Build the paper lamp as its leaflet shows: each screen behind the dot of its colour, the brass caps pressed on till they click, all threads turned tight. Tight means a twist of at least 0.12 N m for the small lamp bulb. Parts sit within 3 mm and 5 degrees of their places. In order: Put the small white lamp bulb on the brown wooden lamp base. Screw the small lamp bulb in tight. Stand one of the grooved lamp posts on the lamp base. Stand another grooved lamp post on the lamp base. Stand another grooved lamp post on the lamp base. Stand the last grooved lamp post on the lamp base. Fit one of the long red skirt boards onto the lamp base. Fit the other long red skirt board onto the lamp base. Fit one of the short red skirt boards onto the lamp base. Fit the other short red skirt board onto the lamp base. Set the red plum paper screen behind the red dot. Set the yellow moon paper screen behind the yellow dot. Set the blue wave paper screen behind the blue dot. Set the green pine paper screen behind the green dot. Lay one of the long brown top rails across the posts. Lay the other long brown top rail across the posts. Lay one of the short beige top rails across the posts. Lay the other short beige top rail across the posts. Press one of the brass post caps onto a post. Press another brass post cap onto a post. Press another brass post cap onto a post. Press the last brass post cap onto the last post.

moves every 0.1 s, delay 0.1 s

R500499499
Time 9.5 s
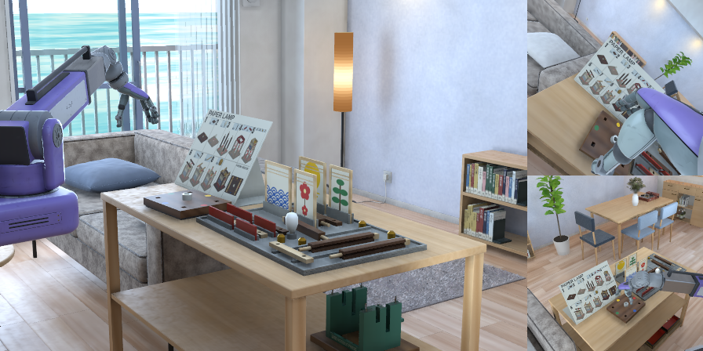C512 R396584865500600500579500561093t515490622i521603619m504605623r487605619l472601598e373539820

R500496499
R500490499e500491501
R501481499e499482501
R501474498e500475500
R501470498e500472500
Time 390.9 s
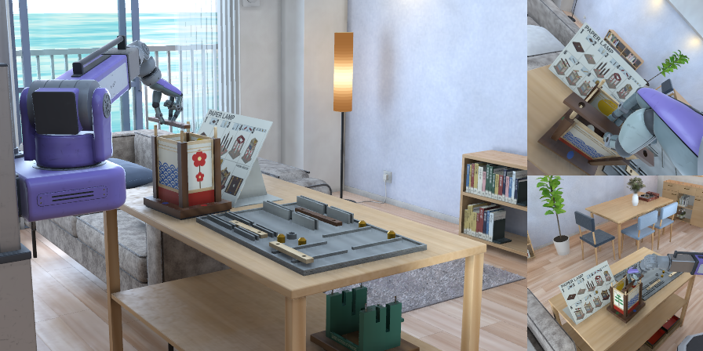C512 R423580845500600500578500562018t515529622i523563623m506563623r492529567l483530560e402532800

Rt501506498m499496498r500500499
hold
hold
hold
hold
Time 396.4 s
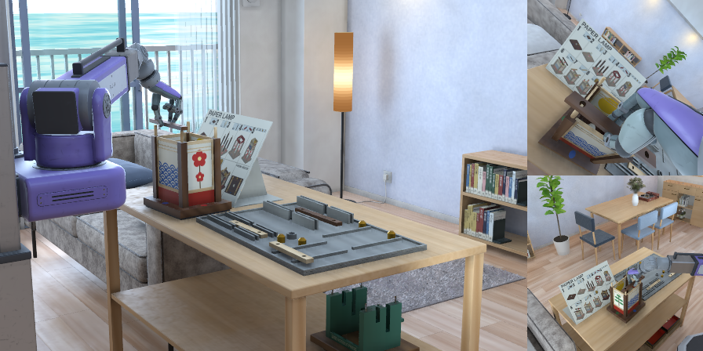C512 R423581845500600500580500559018t515529622i524563623m506562623r492529568l483531561e401534800

R501501499499495499500
R501503499
R500503499
R500503499
R500503499
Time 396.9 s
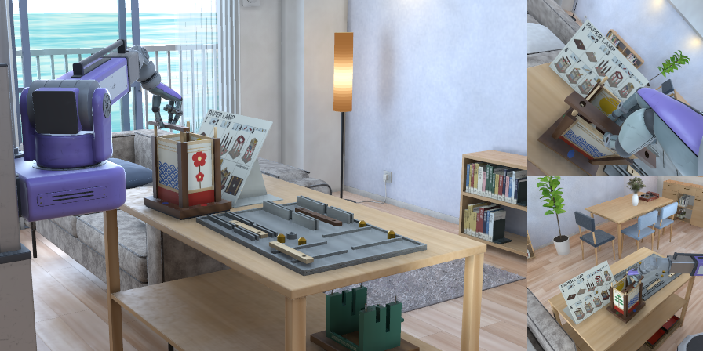C512 R423583845501600499578500563018t515529622i524563623m506562623r492529568l483531561e401535800

hold
hold
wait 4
R500505498
R500511498
R500515499
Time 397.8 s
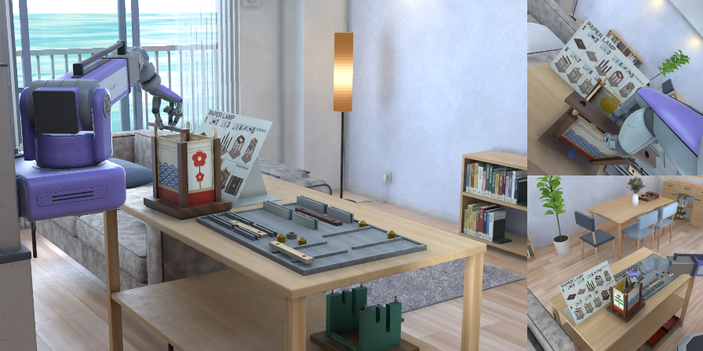C512 R423584845501600499578500563018t515529622i524563623m506562623r492529568l483531561e401536800

R500515499
R500512499
R501509499
R501505499
hold
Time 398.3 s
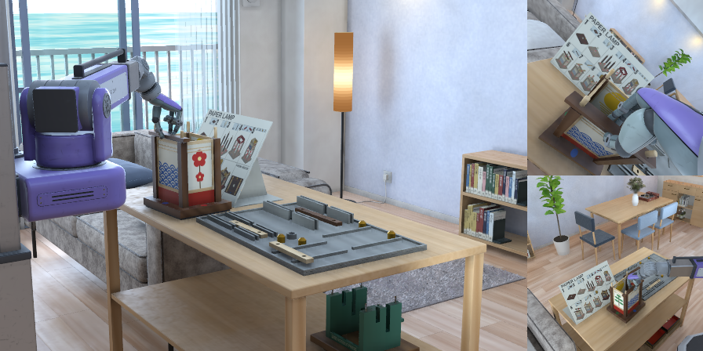C512 R423591845501600499578500563018t515529622i524563623m506562623r492529568l483531561e401542800

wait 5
Rt500503499i500499500m500498499r500500499
Rt500501500i500501500m500501500r500500499l500500499
Rt500499500r499500500l499500500
Ri500501500m500501500r499500500l500500501
R500499499t500499500i500501500m500501500r500500501l501500501
Rt500499500i500502500m500501500r501500500l501500500
Rt500495500i500505500m500505500l501500500
Rt500494500i500507500m500508500r500501503l500500502
Rt500497500l500502505
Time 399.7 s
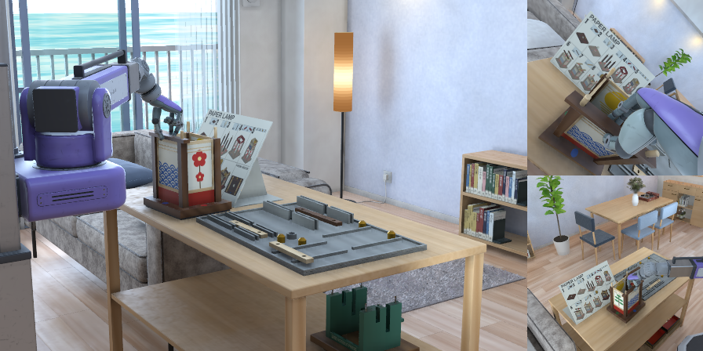C512 R423592845501600499578500563024t515526622i524566623m506565623r492529568l482531561e401543800

Rl500501508
Rr499501503
Rr499501503
Rr499501503l500501503
Rr500500502
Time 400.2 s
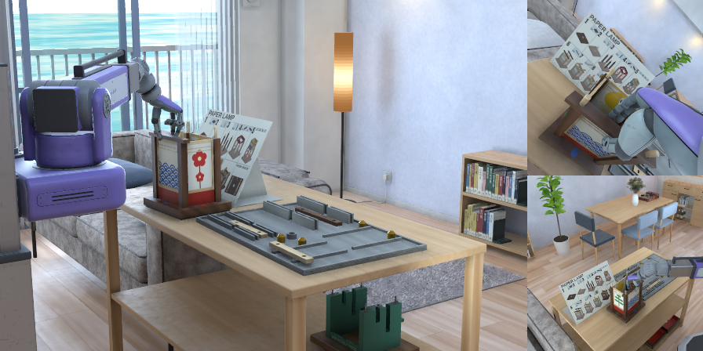C512 R423592845501600499578500563034t515523622i524572623m506572623r491531575l481532569e401543800

Rr500500502l501501502
hold
Rr500500501
R501497499t500503500i500497500m500498500
R505487498t501505499m500497500
R511477496t501508498i500495499m500496499r500499496l501499497
R521472494t500501500i500499500m501499500r499500500l500500501
R531472492i500501500r500500501l500500501
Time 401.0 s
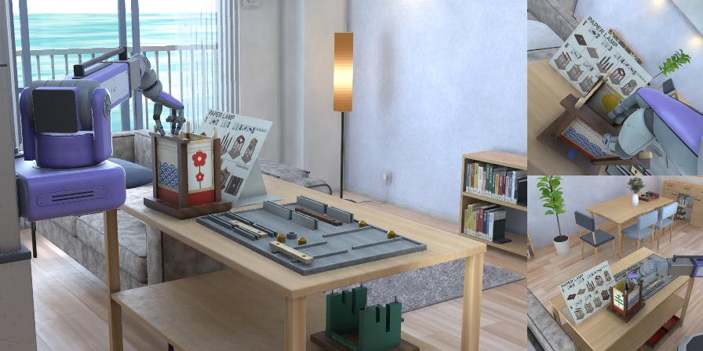C512 R425587845501600499578500563026t515528622i524568623m506569623r492531577l482532570e403539799

R541476489500501500500
R548480488
R552486487500501500500
R553490487500501500500
R552499486500502500500
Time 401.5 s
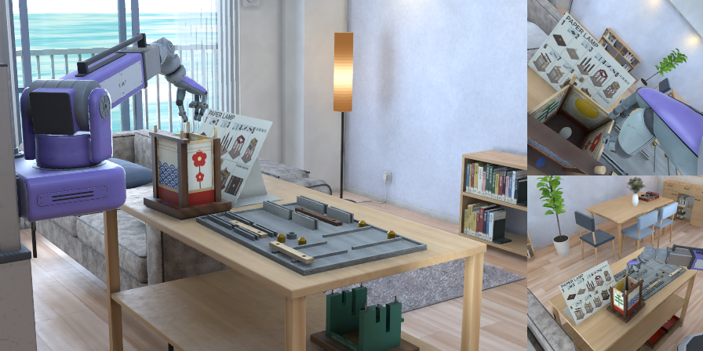C512 R445577840500600499578500562027t515527622i524569623m507569623r492531578l481532571e419530796

R551508487
R550519487
R548526488500501499500
R546530488
R545532488501502499500
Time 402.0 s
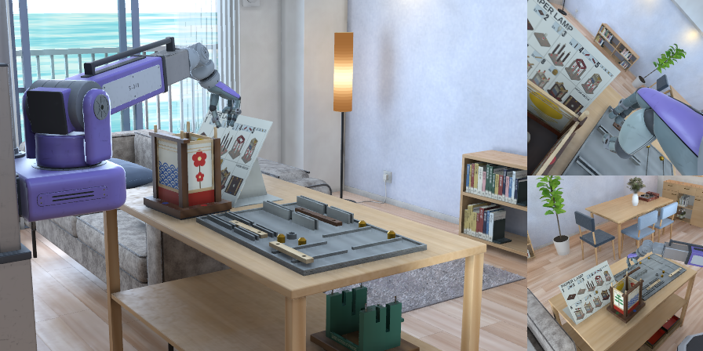C512 R470582835500600499580501561028t515527622i524569623m507569623r492531578l481532571e440535792

R544534488
R544535488
R544534488500501500500
R544534488
R544534488
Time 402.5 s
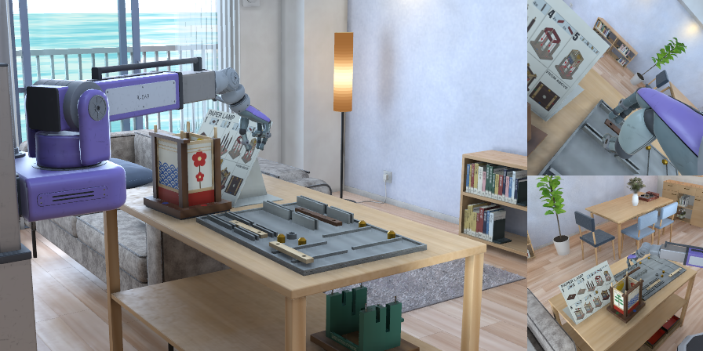C512 R492600830500600499581501559028t515527622i524569623m507569623r492531578l481532571e459549789

R544534488500501499500
R545534488500502499500
R544533489
R544533489
R542533489500501500500
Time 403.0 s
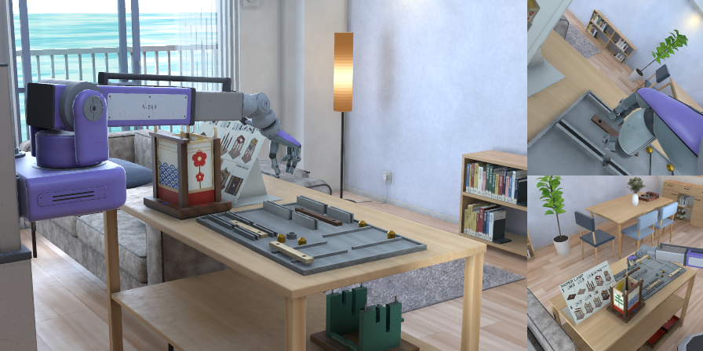C512 R514617825500600499582501558028t515527622i524569623m507569623r492531578l481532571e478564786

R538533489
R533531490501501499500
R526530492501501499500
R518526494
R509517497
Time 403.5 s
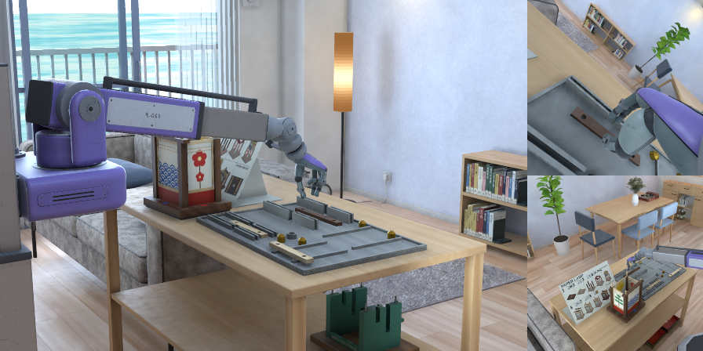C512 R532633821500600499582501557028t515527622i524569623m507569623r492531578l481532571e494578784

hold
hold
hold
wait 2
R499498498
hold
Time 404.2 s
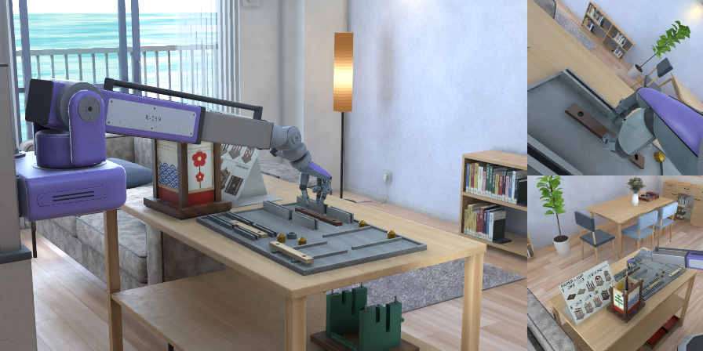C512 R534638820500600500583500556028t515527622i524569623m507569623r492531578l481532571e496582784

hold
hold
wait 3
R499508500
R499517500
R499523499
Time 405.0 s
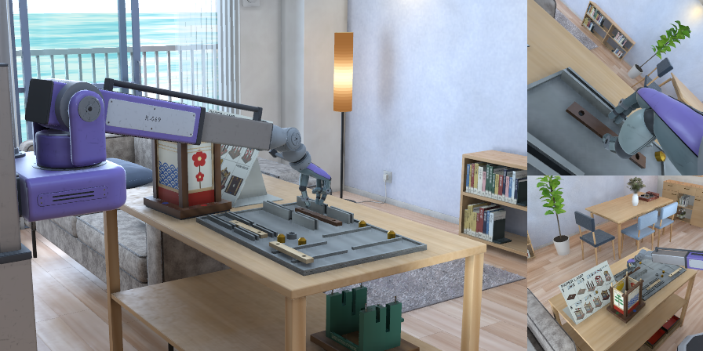C512 R534640820500600500583500556028t515527622i524569623m507569623r492531578l481532571e496583784

R499520499
R499512499
hold
hold
Rt500504500i500496500m500496500
Rt500505500i500495500m500494500
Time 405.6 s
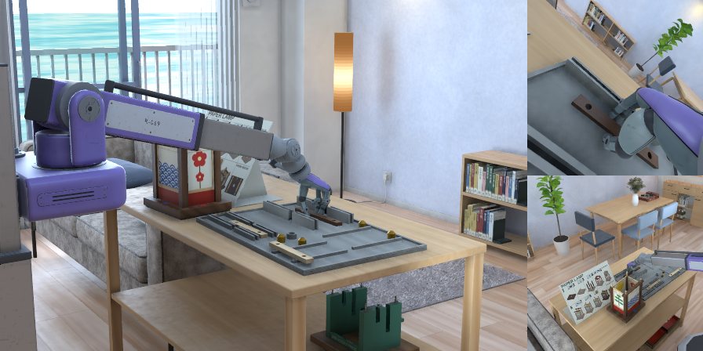C512 R534647820500600500583500556027t515527622i524569623m507569623r492531578l481532571e496590784

Ri500494500
Rt500506500i500494500m500494500
Rt500501499i500494499m500494499
Rt500505499i500498500m499498499
Rt501510497i499497500m499497498r500499497l501500498
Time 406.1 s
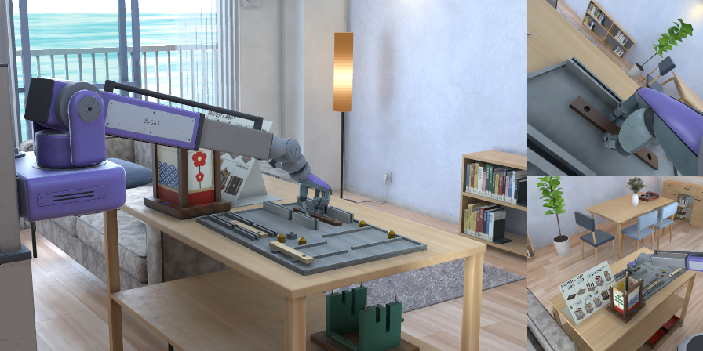C512 R534647820500600499583500556019t515529623i524562623m507562624r492531578l481532571e496590784

Rt501515495i499496499m499496497r500499496l502499496
Ri499495499m500494498r500499496
Ri499493499m500493498r500499496l502500496
Rr500499496l502500496
Rr500499496l501499496
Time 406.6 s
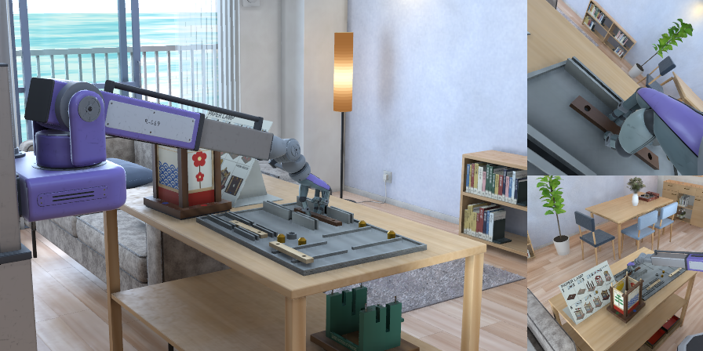C512 R534647820500600500583500556017t515531622i524563623m507563623r492530574l483531565e496590784

Rr500499496l501499496
R500498499t501512497i499494499r500499496l501499496
R498489500t501511497i499495499m500495498r500499496
R495477501t501510497r500499496l500500498
R489469504t501510497i500496499r500500496l500501499
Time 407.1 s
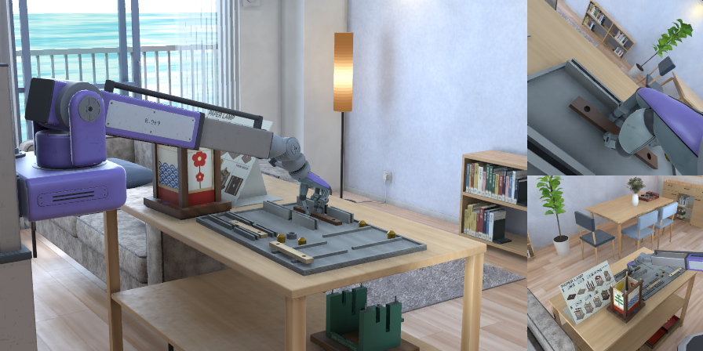C512 R533645820500600500583500556018t515530622i524562623m507563623r492528568l484530559e495589784

R482467508t501509497i500497499m499496498
R474465512t501509498
R468463515500499500500r499501498l500501501
R463461518t501508498m500496499r499501499l500500502
R460460519500499500500
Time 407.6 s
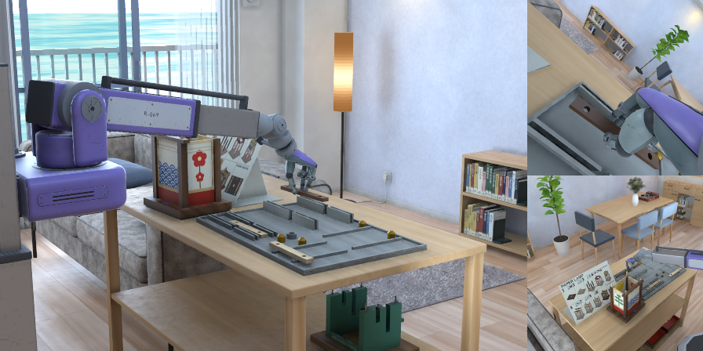C512 R522628826500600499582500557018t515529622i524562623m506563623r492529566l483531558e486575788

R459460519500499500500l501500502
R459460519500498500500r500500499l501500502
R460460519r500501500
R460460520l501500502
R460460520500499501500
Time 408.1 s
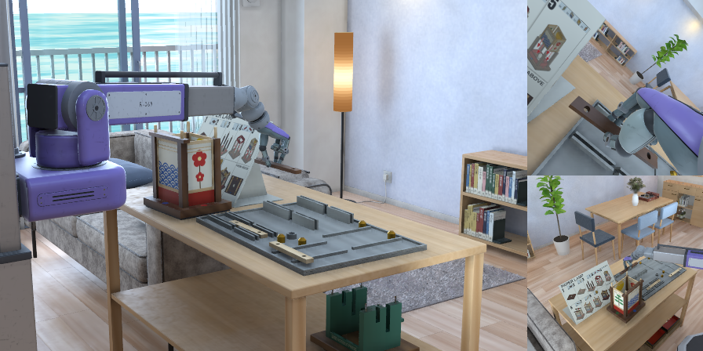C512 R502609836501600499581500558018t515529622i524562623m506563623r492530567l483531559e469559795

R459460519500498501500
R460460519
R460460519
R459461520501499500500
R459463519501498500500
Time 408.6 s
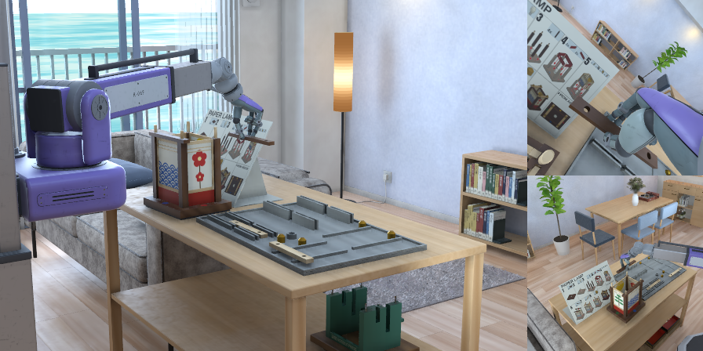C512 R482590846500600499580500560018t515529622i524562623m506563623r492530568l483531560e453542803

R458466520
R456469521
R454477523500499501500
R454485523500498500500
R456494522500498500500
